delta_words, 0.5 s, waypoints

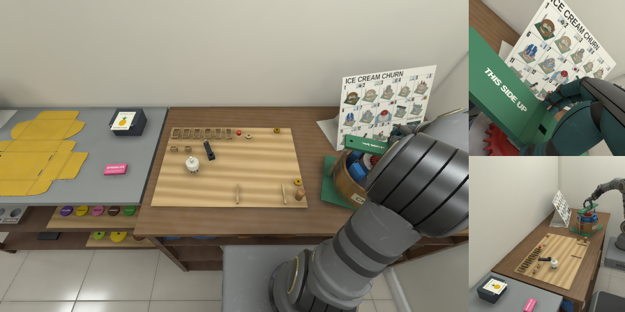R 475 477 397, 7 100 -1, 33 -1 94, 48, tips 13 9 105, 21 70 106, 6 70 106. Base. Head 0 52. Camera 1542, 0 79 61, 100 0 0

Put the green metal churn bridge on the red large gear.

R down 8 near 1 tipaway 0 close 15t501524496i499487499m500487497 E499500
